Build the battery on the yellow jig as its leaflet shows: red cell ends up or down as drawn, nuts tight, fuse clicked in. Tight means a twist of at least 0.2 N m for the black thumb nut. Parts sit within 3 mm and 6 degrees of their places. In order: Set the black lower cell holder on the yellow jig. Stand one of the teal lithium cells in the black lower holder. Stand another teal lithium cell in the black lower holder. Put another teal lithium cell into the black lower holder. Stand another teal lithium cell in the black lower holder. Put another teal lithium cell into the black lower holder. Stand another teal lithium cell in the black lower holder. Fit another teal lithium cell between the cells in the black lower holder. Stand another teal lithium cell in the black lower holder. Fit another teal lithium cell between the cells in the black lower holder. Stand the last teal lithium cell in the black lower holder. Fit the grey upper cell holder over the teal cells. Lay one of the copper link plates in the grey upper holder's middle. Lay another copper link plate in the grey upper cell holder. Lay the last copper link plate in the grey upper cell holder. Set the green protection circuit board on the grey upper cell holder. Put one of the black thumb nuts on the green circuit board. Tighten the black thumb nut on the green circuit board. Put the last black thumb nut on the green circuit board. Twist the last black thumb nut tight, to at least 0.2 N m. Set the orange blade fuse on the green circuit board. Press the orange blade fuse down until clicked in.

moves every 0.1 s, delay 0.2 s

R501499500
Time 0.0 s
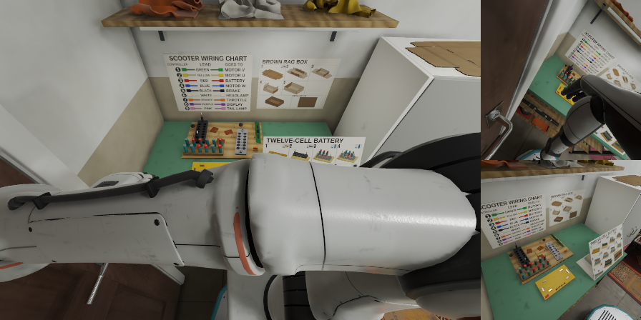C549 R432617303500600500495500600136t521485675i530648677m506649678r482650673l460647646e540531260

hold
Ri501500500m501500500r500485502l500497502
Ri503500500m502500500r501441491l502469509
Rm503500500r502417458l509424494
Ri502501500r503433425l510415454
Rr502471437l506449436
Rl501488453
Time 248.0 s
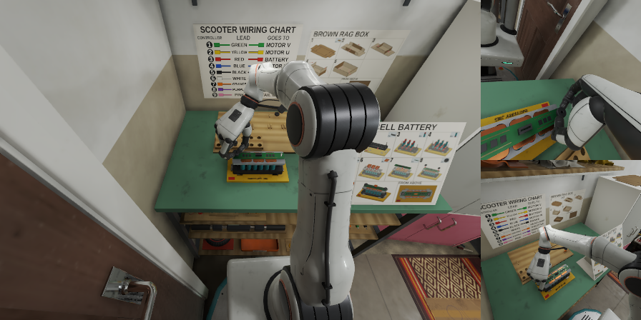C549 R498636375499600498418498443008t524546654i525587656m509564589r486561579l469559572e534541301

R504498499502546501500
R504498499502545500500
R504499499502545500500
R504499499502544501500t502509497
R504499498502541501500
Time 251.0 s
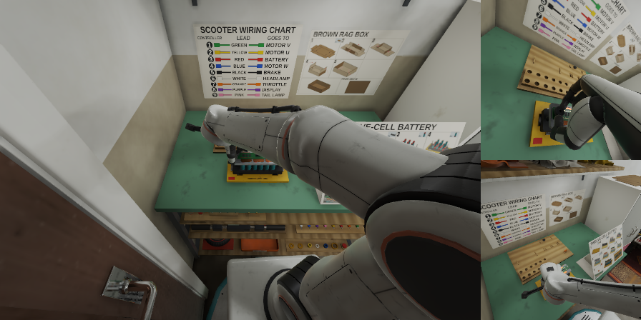C549 R500636373501600502554498584007t526546655i526585656m509564589r486561579l469559572e538531262

R500500499499540499500
R500500500499523499500
hold
hold
R499499501499518500500
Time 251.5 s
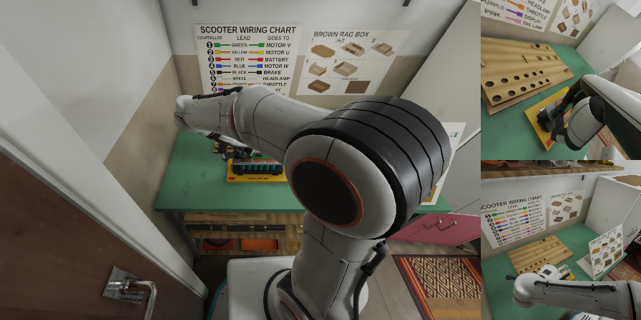C549 R500636373503600502590497544008t524545655i526584656m509564589r486561579l469559572e528533276

R496499502499538500500
R495500503499545500500t502511495i501494496
R497500502499546500500
R499500501499545501500
R499500501499545501500
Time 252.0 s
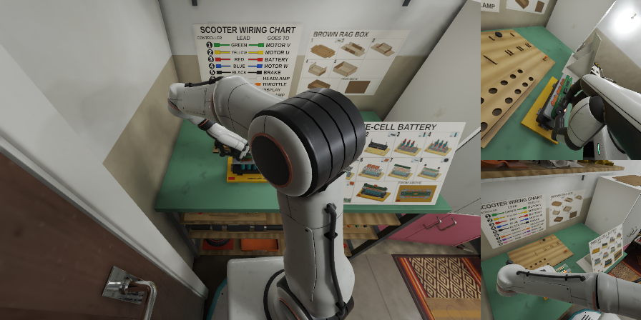C549 R498636373503600500599497484007t524546654i525586655m509564589r486561579l469559572e518540292

R500500502499545501500
R501500502499545501500
R502499502499545501500
R502499502499542501500
R503499502500527501500
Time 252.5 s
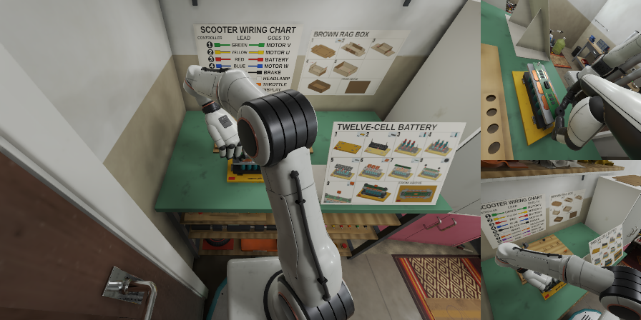C549 R497636373502600498553497415007t524546654i525586655m509564589r486561579l469559572e517549308

R503499501500509502500
hold
hold
Rt502504499i501496499
Rt500500501i500499500
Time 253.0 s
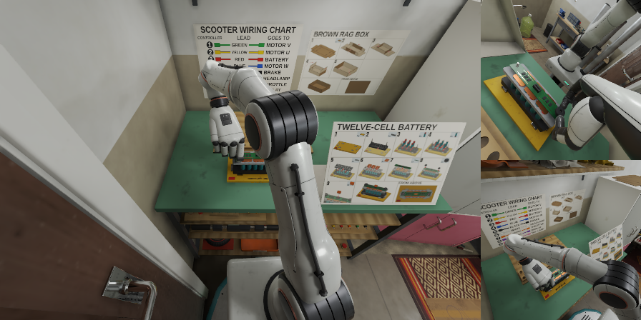C549 R497636374501600497531497405007t523546654i525586655m509564589r486561579l469559572e519550311

Rt500499500i500501500
R503499500t500499499i500501499
Rt501498499i500502499
Rt501498500i500502500
Rt501497500i500503500
Rt500498500i500502500
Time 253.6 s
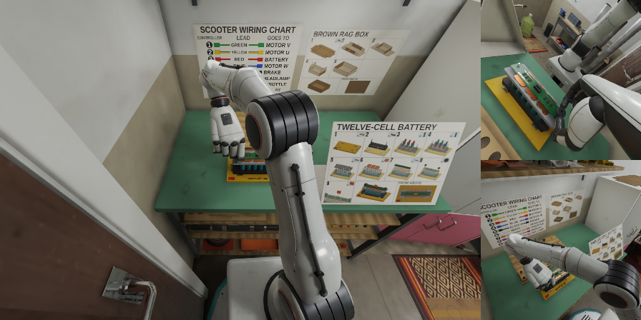C549 R497636374501600497531497405012t523543654i525589655m509564589r486561579l469559572e519550311

Rt500499500m500498507r500499502l500499502
Ri500501501m500497510r500497509l501497508
R502498499500488500500t501500500i499501501m500499512r500498506l501498505
R502498499500468500500m500500509r500496506l501498508
R501497499500453500500r500497505l501499506
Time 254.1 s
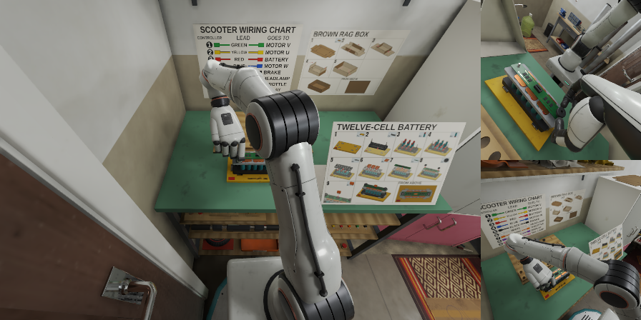C549 R497636374500600497533497406014t523541654i525592656m509561597r486559585l469557577e518550311

R502498499501448500500m500500503
R502498498501447500500r500500503
R502498498501447499500r500501502l500500501
R502497499501448499500r500501502
R502498499501448499500r500501502
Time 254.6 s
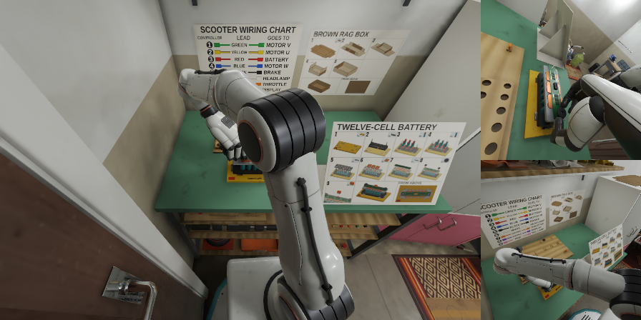C549 R498636374501600498594498467015t524541654i524593656m509561605r486556592l470556584e517541294

R503498499501448500500
R502498499501448500500
R502498499501449500500
R502498498501450501500
R502498499501454501500
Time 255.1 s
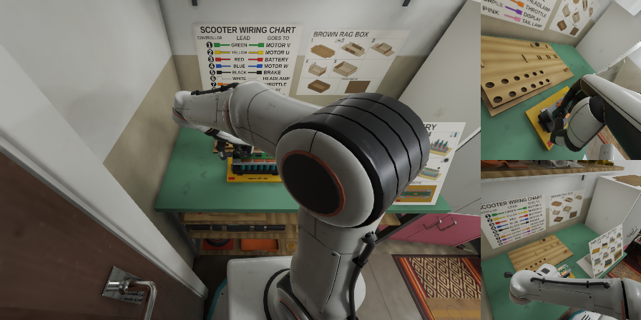C549 R499635374503600500580498560015t524541654i524593656m509561605r486557594l470556585e532532270

R502498499502461501500
R502499499501466502500
R501499499501468502500
R501498500501475501500
R501498500501481501500
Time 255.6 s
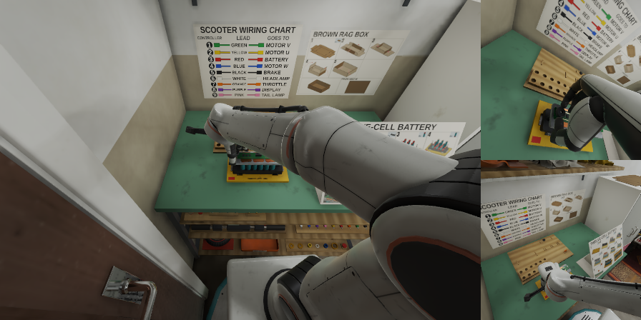C549 R499635374502600501517499599015t524541654i524593656m509561605r486557594l470556585e542531254

R501498501501484502500
R501499500501484502500
R501499500500484501500
R501499500500484501500
R501499501500484501500
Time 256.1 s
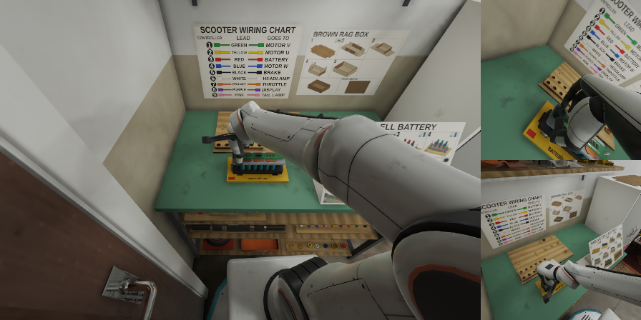C549 R499635374501600502481498598015t524541654i524593656m509561605r486557594l470556585e542532251

R501499500500484501500
R500499500500484501500
R500500500500484501500
R500500501500484501500
R501499501500484501500
